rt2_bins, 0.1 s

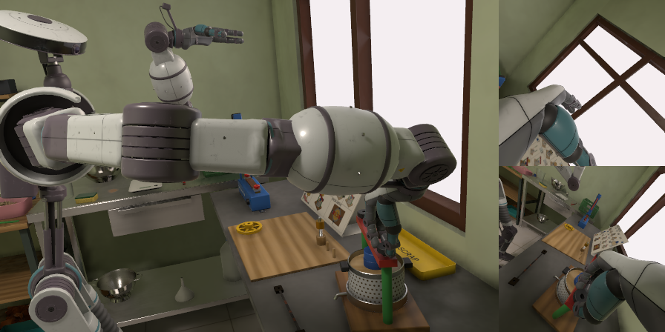R 640 -620 219, 1 0 -100, 27 96 0, 26, tips 22 34 153, 34 79 154, 9 82 154. L 610 95 721, 71 -68 -17, -69 -72 3, 119, tips 21 14 152, 30 -130 154, 6 -130 154. Base. Camera 109 -1245 631, 35 90 -26, 92 -38 -11

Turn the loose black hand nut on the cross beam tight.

0 128 128 128 128 128 125 231 127 130 128 128 127 128 128 128 128 128 128 128 128 128 128 0 128 128 128 128 128 128 128 128 128 128 128 128
